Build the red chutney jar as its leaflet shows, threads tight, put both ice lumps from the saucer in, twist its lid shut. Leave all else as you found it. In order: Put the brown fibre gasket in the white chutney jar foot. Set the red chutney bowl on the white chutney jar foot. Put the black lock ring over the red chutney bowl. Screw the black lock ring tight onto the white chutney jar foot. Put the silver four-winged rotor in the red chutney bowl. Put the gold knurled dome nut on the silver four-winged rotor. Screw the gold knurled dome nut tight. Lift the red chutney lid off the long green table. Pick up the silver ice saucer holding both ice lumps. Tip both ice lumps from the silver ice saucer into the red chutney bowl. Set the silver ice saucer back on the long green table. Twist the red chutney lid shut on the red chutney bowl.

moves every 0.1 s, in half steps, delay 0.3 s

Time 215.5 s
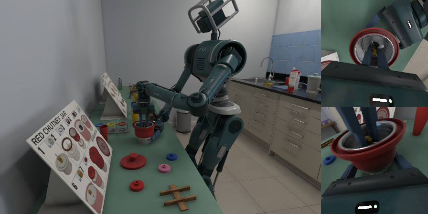C516 R476610486448528419416500554094e528574598 L478595485500600500599500489017e539551443

L498500500500606500500
L498500500500606500500
L498502500498606500500e492474486
L498502500498606500500
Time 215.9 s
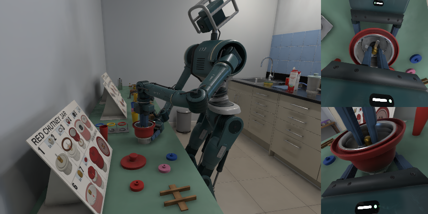C516 R476610486448528419416500554094e528574598 L478595485500600500570500428017e538548441

L498502500500606500500
L498502502500604500500
L498502502500606502500
L500502502500606500500
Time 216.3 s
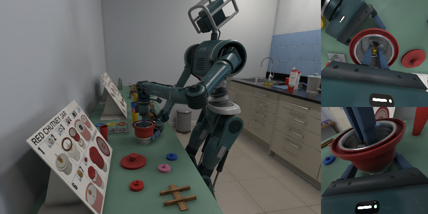C516 R476610486448528419416500554094e528574598 L478595485500600500489500401017e536542438

L500502502500606500500
L500502502500606500500
L500502502500606500500
L500502502500606500500e493480495
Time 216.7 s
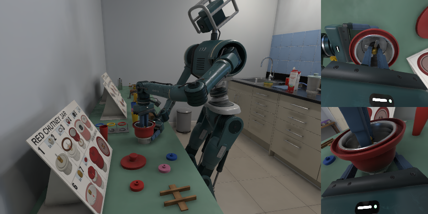C516 R476610486448528419416500554094e528574598 L478595485500600500422500438017e535538437

L500502502500606500500
L502502502500606500500
L502502502500606500500
L502502502500606500500
